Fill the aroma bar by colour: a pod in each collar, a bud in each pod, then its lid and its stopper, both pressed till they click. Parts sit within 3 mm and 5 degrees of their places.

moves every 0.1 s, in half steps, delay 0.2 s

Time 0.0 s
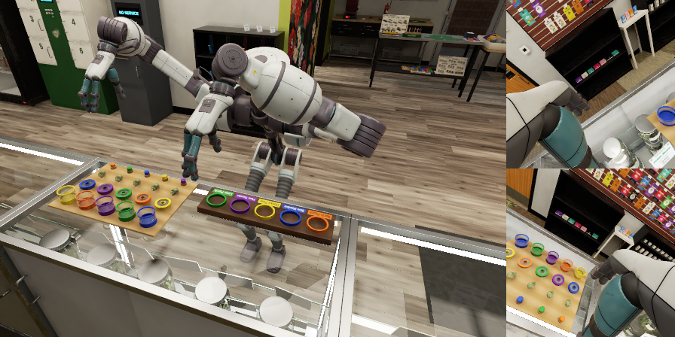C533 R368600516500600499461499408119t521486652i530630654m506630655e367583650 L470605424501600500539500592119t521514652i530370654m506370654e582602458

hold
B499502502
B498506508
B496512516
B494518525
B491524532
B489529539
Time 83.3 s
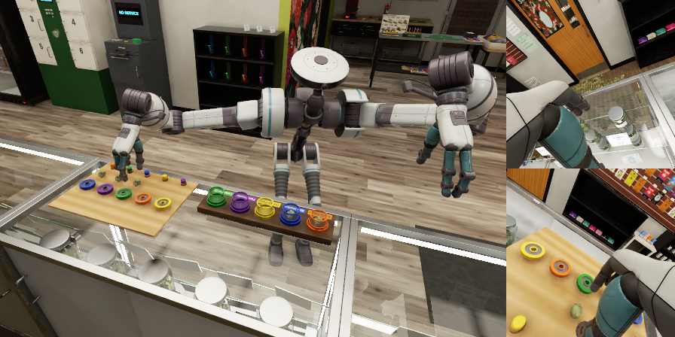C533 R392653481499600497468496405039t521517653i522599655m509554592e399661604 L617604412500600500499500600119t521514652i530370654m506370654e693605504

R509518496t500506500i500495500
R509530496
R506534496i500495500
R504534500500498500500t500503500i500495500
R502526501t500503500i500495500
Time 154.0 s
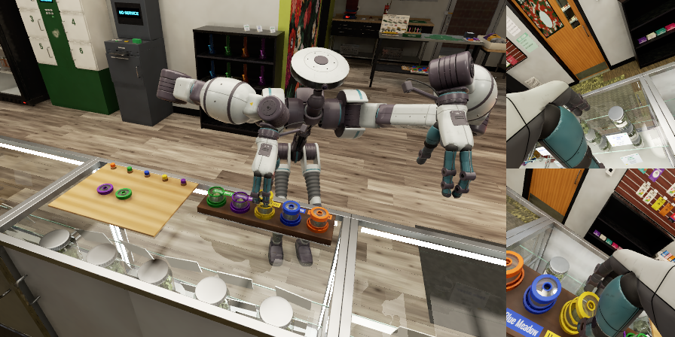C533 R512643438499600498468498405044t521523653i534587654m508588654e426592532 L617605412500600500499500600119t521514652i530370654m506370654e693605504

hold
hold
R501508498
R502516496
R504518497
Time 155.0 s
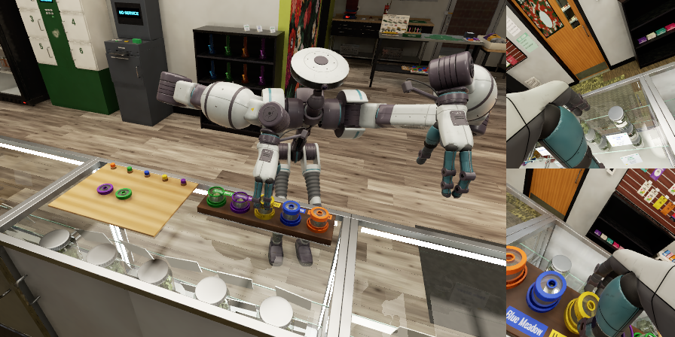C533 R513648437499600498468498405044t521523653i534587654m508588654e426594531 L617605412500600500499500600119t521514652i530370654m506370654e693605504

R500516500
R498520499
R499524497
R499526497
R500526500
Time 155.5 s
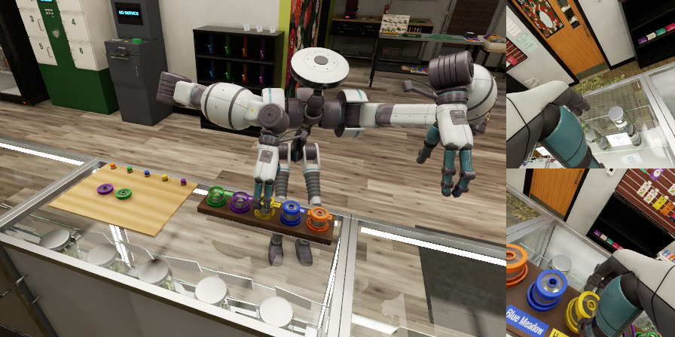C533 R513649437499600497468497405044t521523653i534587654m508588654e426594531 L617604413500600500499500600119t521514652i530370654m506370654e693605504

R500524500
R498516499
R498506499
R500496500
R500488500
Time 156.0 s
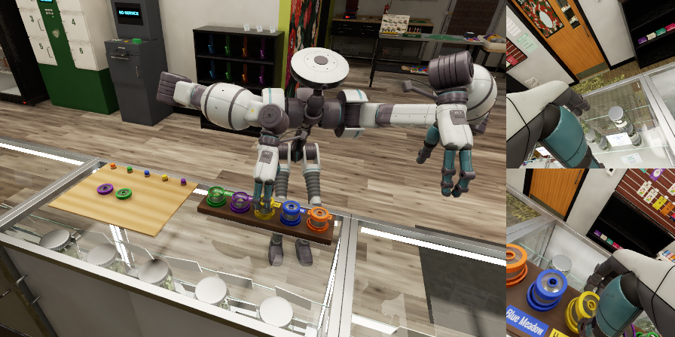C533 R513649437500600497468497405044t521523653i534587654m508588654e426594531 L617604413500600500499500600119t521514652i530370654m506370654e693605504

R500488500
hold
hold
hold
hold
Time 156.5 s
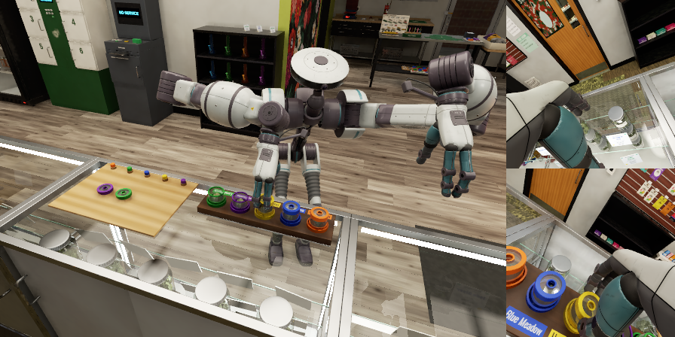C533 R513647437499600498468497405044t521523653i534587654m508588654e426593532 L617604412500600500499500600119t521514652i530370654m506370654e693605504

R500504500t501513498i499494499m500493498
R500508500t501500500i500499500m500499500
Rt500499500i500501500m500501500
hold
Rt500501500i500501500m500501500
R500498500t500499500i500501500m500501500
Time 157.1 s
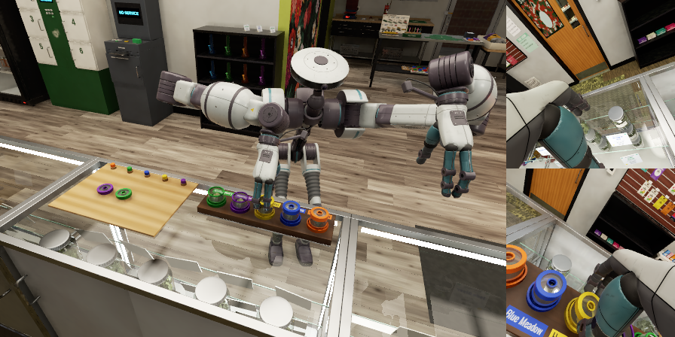C533 R513648437499600498468498405047t522521653i534588655m507589655e426593531 L617604412500600500499500600119t521514652i530370654m506370654e693605504

R499488502t500496500i500505500m500505500e498504499
R495478502t500492500i499512500m501511500
R477470506t500490500i499513500m501513500
R454468511t500490500i499513500m501512500
R427478517t500491500i500510500m501510500
